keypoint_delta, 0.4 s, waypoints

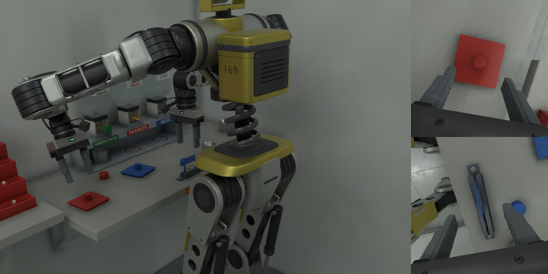R -76 491 1395, 0 100 0, -76 0 65, 64. L -395 521 1221, 28 94 -20, -60 0 -80, 64. Base. Camera 610, -1 32 95, 100 4 0

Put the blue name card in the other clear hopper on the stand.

R501512501469500524528500473 L501499500499501501499501501 B500500500
